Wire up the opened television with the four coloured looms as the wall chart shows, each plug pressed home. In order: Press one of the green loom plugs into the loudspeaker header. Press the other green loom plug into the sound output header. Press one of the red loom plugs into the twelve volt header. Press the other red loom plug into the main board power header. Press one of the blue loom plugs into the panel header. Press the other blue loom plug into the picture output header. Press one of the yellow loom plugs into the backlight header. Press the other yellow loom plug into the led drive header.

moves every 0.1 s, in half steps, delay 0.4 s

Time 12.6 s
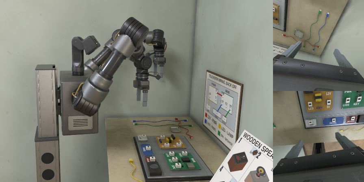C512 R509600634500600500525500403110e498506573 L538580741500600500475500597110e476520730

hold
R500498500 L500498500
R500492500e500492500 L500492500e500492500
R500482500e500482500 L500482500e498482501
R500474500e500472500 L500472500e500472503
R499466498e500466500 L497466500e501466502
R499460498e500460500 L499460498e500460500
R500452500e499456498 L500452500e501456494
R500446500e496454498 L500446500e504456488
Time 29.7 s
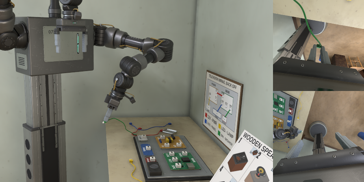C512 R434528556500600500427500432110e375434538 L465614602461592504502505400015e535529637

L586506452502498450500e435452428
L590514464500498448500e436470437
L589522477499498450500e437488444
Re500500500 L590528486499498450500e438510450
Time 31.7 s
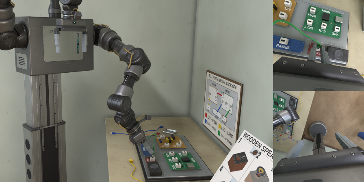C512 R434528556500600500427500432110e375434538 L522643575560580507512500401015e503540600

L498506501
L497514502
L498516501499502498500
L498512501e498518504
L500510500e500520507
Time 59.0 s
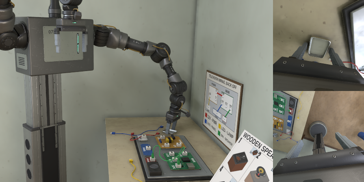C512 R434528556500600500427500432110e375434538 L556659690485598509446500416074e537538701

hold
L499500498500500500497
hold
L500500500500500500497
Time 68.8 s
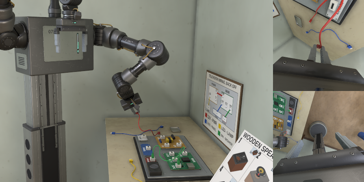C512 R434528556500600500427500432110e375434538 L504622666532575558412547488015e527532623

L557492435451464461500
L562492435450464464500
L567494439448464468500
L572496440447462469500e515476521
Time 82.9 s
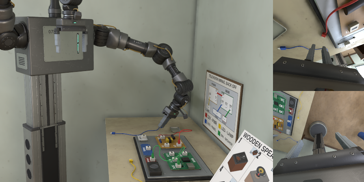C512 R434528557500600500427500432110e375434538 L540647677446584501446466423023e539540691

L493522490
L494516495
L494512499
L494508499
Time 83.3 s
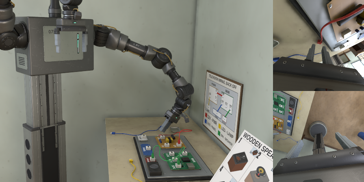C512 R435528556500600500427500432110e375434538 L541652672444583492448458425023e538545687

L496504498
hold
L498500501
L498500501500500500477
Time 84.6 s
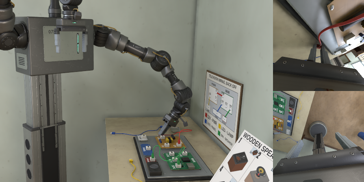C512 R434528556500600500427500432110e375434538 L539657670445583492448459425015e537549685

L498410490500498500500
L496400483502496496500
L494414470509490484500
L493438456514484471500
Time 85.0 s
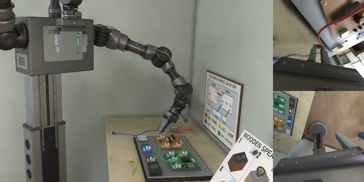C512 R435528556500600500427500432110e375434538 L540650670445583492448459425015e538543689

L495466445515480462500
L496490439514476461500
L499504432511476460500
L503508427509476460500e513504456
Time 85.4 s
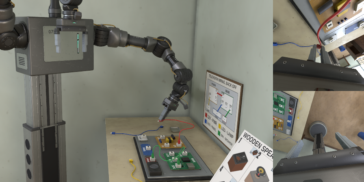C512 R435528556500600500427500432110e375434538 L539633666451587492449464422015e538529702

L505508421507474458500
L509506415505474458500
L512502413505474458500
L515500414503474459500
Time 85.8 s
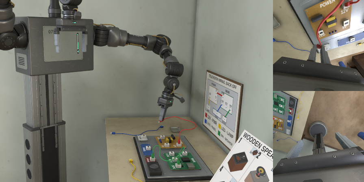C512 R434528556500600500427500432110e375434538 L538629652482598497457489410015e538526704

L521496412502476457500
L527492413499476457500e496514369
L530488413496476456500e489494356
L536484419496476456500e479480348
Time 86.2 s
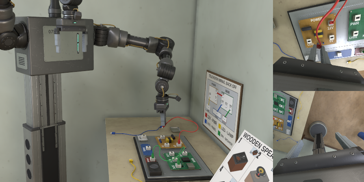C512 R434528556500600500427500432110e375434538 L540630636509600500472502404015e542529688

L543480426495478455500e468500366
L548482430493478456500
L553504429494482463500
L558526433495488472500
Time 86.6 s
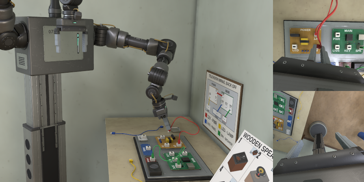C512 R435528556500600500427500432110e375434538 L547628615542591504494507400015e542531660

L546550453496494483500
L527564476
L513562491
L506548498
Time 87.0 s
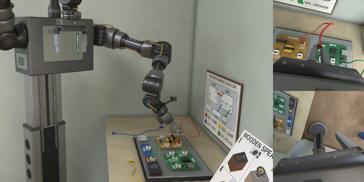C512 R434528556500600500427500432110e375434538 L557627599566575508510502400015e534534636

L502532503
L500520503
L500510503
hold
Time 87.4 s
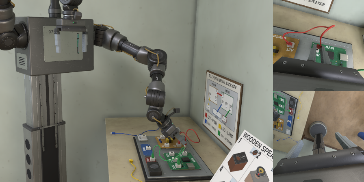C512 R435528556500600500427500432110e375434538 L562639593569572508511500401015e527543629

hold
L500500500
hold
L499506498
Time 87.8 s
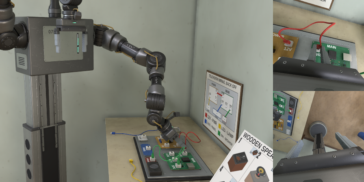C512 R434528556500600500427500432110e375434538 L562643594569572507511500401015e526546629

L499512498500498500500
L498514501
L498514501
L500512500
L500510500
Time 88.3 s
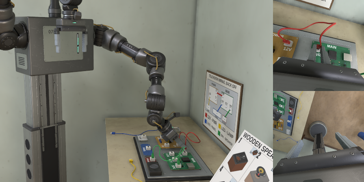C512 R434528556500600500427500432110e375434538 L563644594569572508511500401015e526547628

L498508501
hold
hold
L500512500
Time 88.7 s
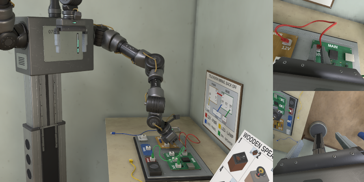C512 R434528556500600500427500432110e375434538 L562646594569572508512500401015e524549628

L500516500
L498518501
L498520501
L500522500
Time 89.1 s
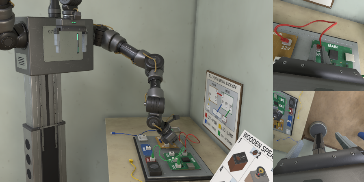C512 R434528556500600500427500432110e375434538 L562647594570571508512500401015e524549628

hold
hold
L500508500
L500504500
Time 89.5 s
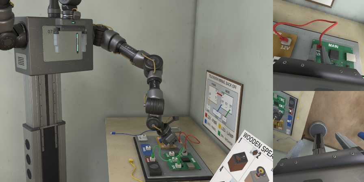C512 R434528557500600500427500432110e375434538 L562648594570571508512500401015e523551627

L500500500
L500498500
hold
hold
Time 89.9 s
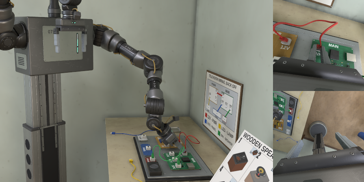C512 R434528557500600500427500432110e375434538 L562648594570571508512500401015e523551627

hold
hold
L498498501500500500515
hold
hold
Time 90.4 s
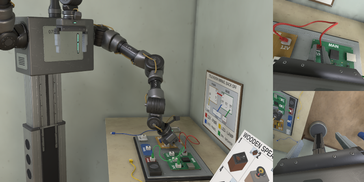C512 R434528556500600500427500432110e375434538 L563648594569572508512500401015e524550628

hold
hold
hold
L499498498
L492484499
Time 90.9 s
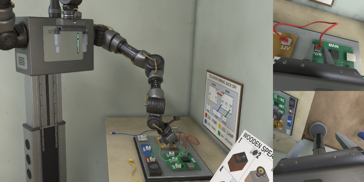C512 R435528556500600500427500432110e375434538 L562648594569572508512500401030e524550628

L481466501503502500500e508474494
L473454521511510502500e518466505
L468452545522518507500
L472462568538532512500
L478476584551546518500
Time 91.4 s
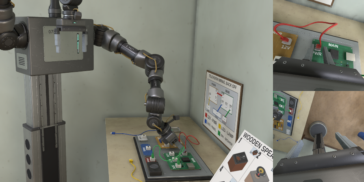C512 R435528556500600500427500432110e375434538 L562646594569572508512500401030e525549628

L482484600559552522500
L484488606558552523500
L485494611552550522500
L486498612548548523500e528472561
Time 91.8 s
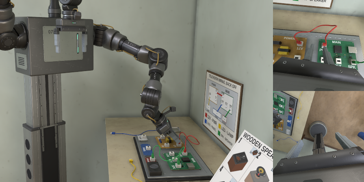C512 R434528556500600500427500432110e375434538 L555637602567574510497516401030e530541632

L489498613545546522500
L489500613542544522500
L490504615540544523500
L490506612537544525500e517494601
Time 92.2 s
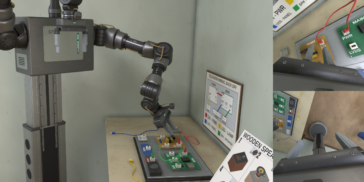C512 R435528556500600500427500432110e375434538 L552634624560579517457549424030e537534643

L490506612537546525500e512504621
L490508612534546525500e500510629
L492508611534546528500e490510639
L493510612535548529500e478510640
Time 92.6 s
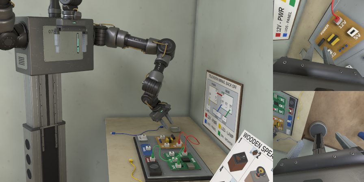C512 R434528556500600500427500432110e375434538 L549634648553582523428558461030e541530657

L493512612535552529500e472502634
L494512609535554532500e468492618
L495514608534556535500
L494516607532558536500
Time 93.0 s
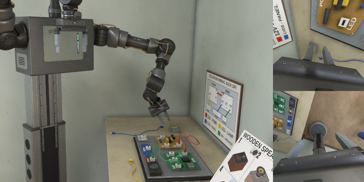C512 R435528556500600500427500432110e375434538 L547636672546584528412547503030e542532685

L494518592524544527500e469488571
L496518578514528517500
L497518556506514508500
L497518531
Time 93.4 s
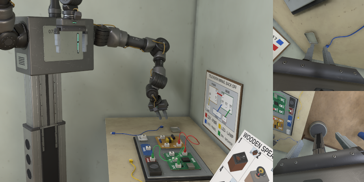C512 R434528556500600500427500432110e375434538 L546639696538586534414519547030e535531710

L498512514
hold
hold
hold
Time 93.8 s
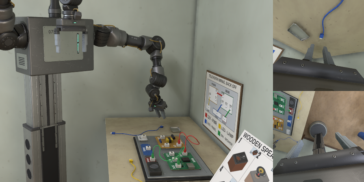C512 R434528556500600500427500432110e375434538 L545643712534587537426501567030e530528722

L500500500503500498500
L500500500508500494500
L500506497515500487500
L500514497522500482500
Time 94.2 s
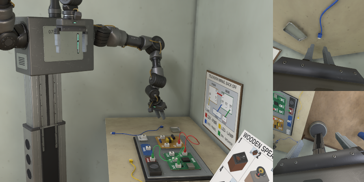C512 R435528556500600500427500432110e375434538 L545645715533587536426500567030e529529722

L502524499522500480500
L502532499521500481500
L499538498514500488500
L499538498
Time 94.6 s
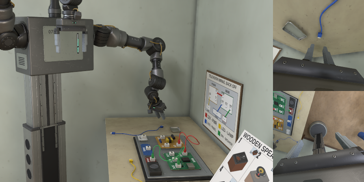C512 R434528557500600500427500432110e375434538 L545645715538583541426500567030e531532717

L498534501
L498526501
L500518500
L500510500
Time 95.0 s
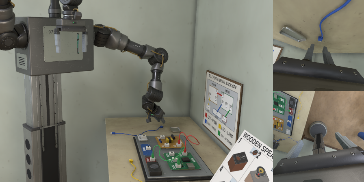C512 R435528556500600500427500432110e375434538 L545652714547571552426499568030e534546702

L500506500
hold
hold
L499500498500500500470
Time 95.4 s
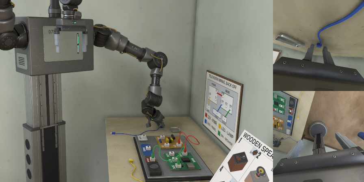C512 R434528557500600500427500432110e375434538 L545657714547571552426499567030e533551699

hold
hold
hold
hold
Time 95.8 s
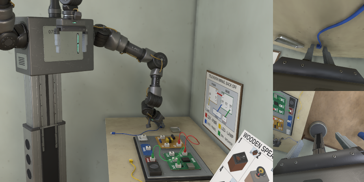C512 R434528556500600500427500432110e375434538 L545659714547571552426499567030e533551699

hold
hold
hold
L500486500
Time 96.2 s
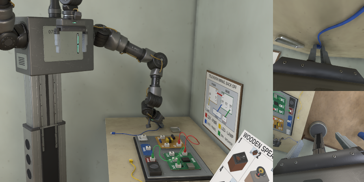C512 R434528556500600500427500432110e375434538 L545659714547571552426499567015e533551698

L500472500
L500452500
L498434497
L497414485
L492404471501500504500e515450507
L487414450500502517500e521442488
